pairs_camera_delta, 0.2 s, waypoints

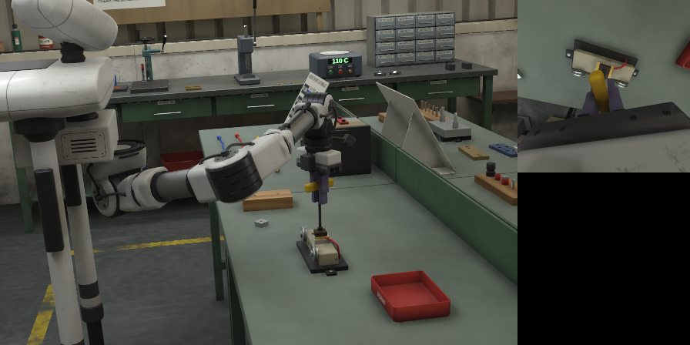R 147 62 1707, 5 97 26, 60 18 -78, 15. Base. Camera 675, -5 -96 -27

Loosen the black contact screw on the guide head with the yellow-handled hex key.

position x=-8 y=-20 z=+24 rotation rx=+0.2 ry=+0.7 rz=+0.1 grip=-15 | base forward=+0 left=+0 turn_left=+0.0
